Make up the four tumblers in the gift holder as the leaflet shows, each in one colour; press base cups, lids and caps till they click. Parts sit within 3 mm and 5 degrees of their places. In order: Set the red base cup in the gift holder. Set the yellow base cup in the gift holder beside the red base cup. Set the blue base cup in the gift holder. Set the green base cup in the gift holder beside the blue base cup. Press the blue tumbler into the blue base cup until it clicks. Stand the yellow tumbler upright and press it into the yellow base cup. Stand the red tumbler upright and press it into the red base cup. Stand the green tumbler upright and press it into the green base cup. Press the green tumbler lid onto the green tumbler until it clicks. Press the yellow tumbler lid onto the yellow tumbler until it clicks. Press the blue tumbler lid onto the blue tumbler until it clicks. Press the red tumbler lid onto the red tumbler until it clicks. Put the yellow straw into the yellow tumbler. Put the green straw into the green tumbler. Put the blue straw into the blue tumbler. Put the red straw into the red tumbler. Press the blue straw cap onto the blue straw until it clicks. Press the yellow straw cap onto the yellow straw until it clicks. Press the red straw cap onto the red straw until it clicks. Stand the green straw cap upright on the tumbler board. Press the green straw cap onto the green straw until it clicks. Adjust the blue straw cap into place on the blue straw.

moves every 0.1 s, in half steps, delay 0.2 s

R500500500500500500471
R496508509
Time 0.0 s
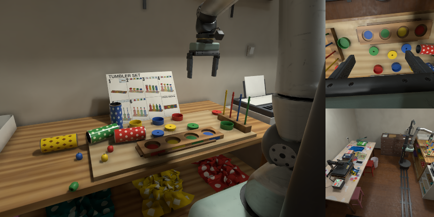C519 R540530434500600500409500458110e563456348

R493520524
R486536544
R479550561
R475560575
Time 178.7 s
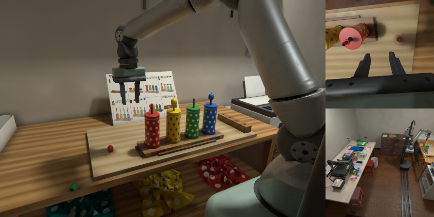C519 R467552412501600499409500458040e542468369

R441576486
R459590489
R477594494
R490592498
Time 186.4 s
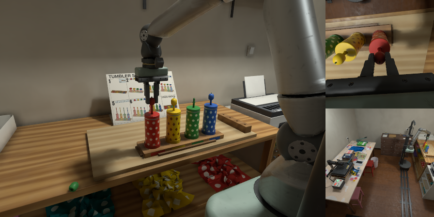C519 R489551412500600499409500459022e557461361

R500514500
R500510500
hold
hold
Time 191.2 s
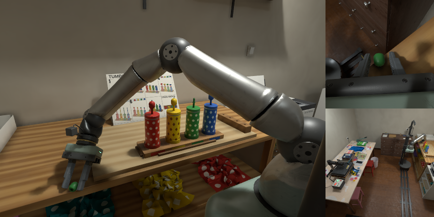C519 R431603359487570430402500517040e509507385

hold
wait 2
R500498500
R500490500
R502478501503500499500
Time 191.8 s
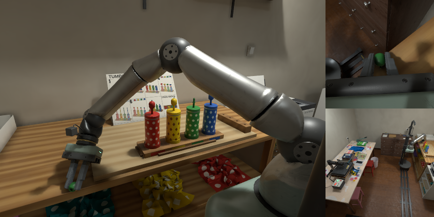C519 R431603359487570430402500517022e509507385

R503470507514500497500
R504466512528500495500
R508470523542500492500
R513480534550500491500
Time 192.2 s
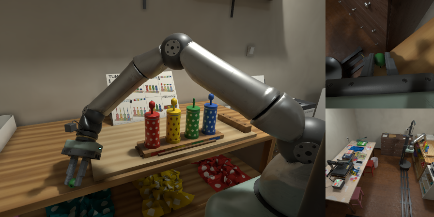C519 R431599360488574433402500518022e510503383

R518488541553500490500
R517492546553500490500
R519494547553500490500
R519496550553502490500
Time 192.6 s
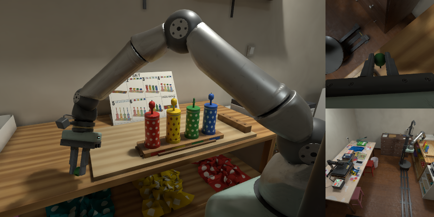C519 R434594367493593463402500518022e512491368

R519496550553502490500
R519496550553500490500
R520498548553500490500
R522498549553500490500
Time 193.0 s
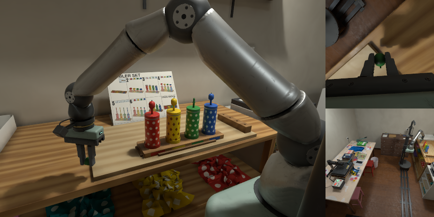C519 R438593378500600501402500519022e511486354

R520500548553502490500
R519502547553502490500
R516508543552500488500
R517516536550500488500
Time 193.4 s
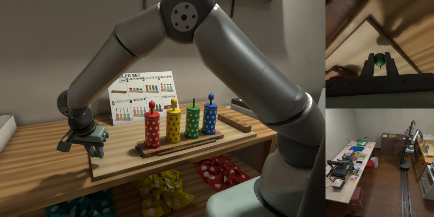C519 R443592388507592539402499519022e509488338

R510520521535500492500
R504520508517500497500
R501514503
R500506500503500499500
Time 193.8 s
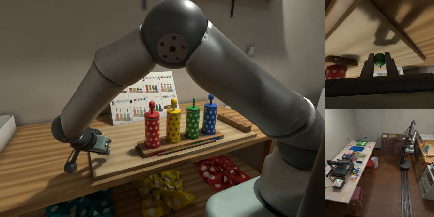C519 R446594396513573567402500519022e503497324

hold
hold
hold
R500508500
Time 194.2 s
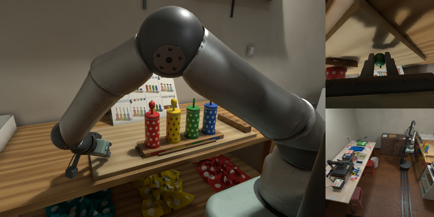C519 R446596396514571570402500519022e502499322

R500514500
R500514500
R500512500
R500508500
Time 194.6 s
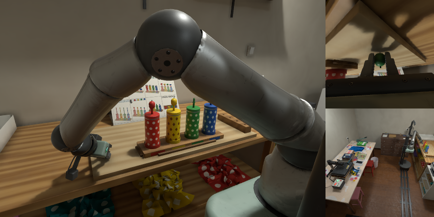C519 R446598396514571570402500519022e501500322

hold
hold
R500504500499500502510
R500504500499500502504
R503504499498500499500
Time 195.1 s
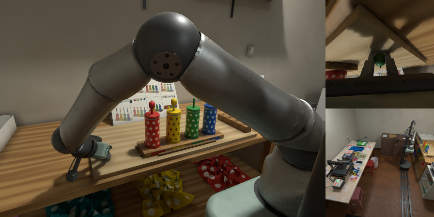C519 R446599396514570570402500520022e501501322

hold
hold
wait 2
R500504500500500500514
hold
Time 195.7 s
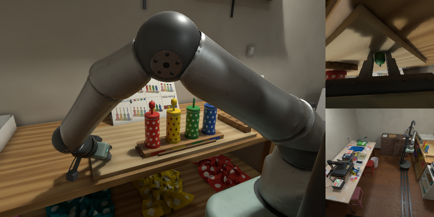C519 R446599396514571569402500519026e501501322

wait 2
R502498501
R502490501
R500476500494498501500
R497466498489490502500
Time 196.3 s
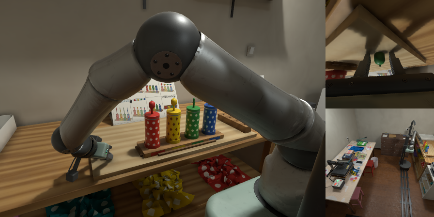C519 R446599396514571570402500519040e501501322

R497466498479482502500
R498472496467476502500
R497476498462472503500
R497478498460470502500
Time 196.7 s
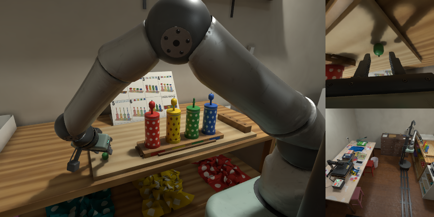C519 R446593396508577564401501512040e506493327

R498476496461470497500
R500476500462470495500
R502476501461470493500
R504478505461470490500
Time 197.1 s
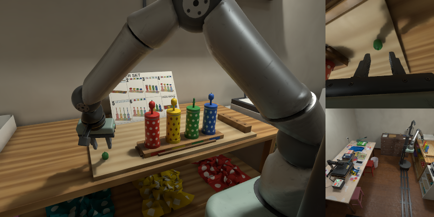C519 R445587395496592539401501489040e516481344

R502492504462470491500
R503516499466472489500
R501528498477480491500
R501528498
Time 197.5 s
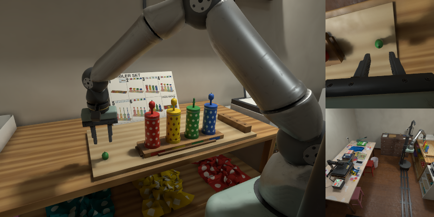C519 R446583396496599510406500467040e521479361

R503518499
R501510498498500499500
hold
hold
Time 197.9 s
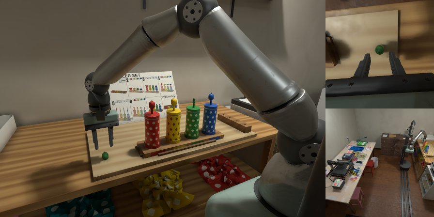C519 R446588395500600500409500458040e519483367

hold
R499524502502500501500
R499546502503500499500
R499552502503500499500
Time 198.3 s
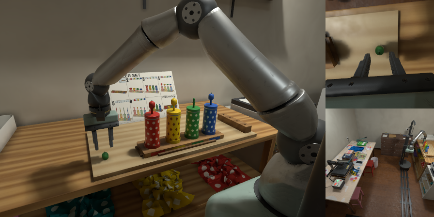C519 R446589395500600499409500458040e518484368

R500542500
R501524498
R500510500
hold
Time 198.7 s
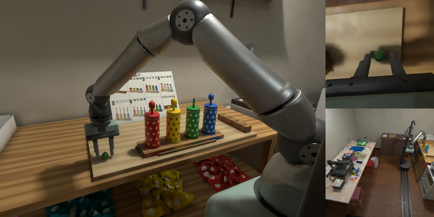C519 R446599396500600501409500458040e515488368

hold
R500498500500500500460
hold
hold
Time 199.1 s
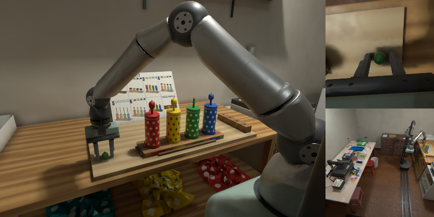C519 R446600396500600501409500458040e514488369

hold
R500498500
R500488500
R500474500
R500452500
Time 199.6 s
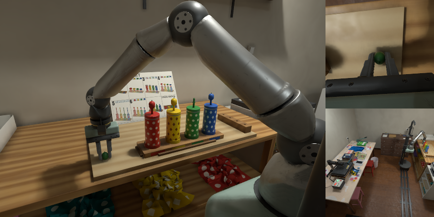C519 R446599395500600501409500458022e514488369

R500430500
R500408500
R500398500
R503396502
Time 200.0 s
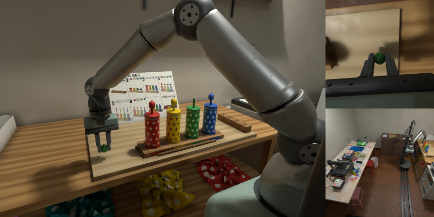C519 R446589396500600501409500458022e518484367

R511396505
R525402510
R542410517
R561424528
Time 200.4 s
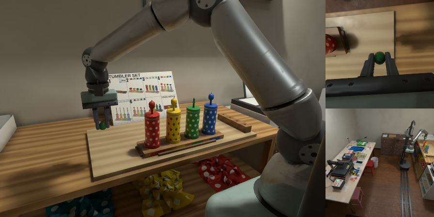C519 R447566396500600501409500458022e526476364

R577440534
R586458538
R591472541
R595478542
